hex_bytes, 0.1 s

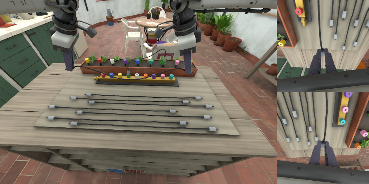R 219 261 393, 38 92 3, 18 -11 98, 13. L -313 262 417, -39 92 6, 9 11 -99, 12. Base. Head 0 46. Camera 433, 0 72 70, 100 0 0

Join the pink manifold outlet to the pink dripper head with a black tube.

7E08717117EA8B989AFF27DB7A570B81D8AE767FF3800800800800800
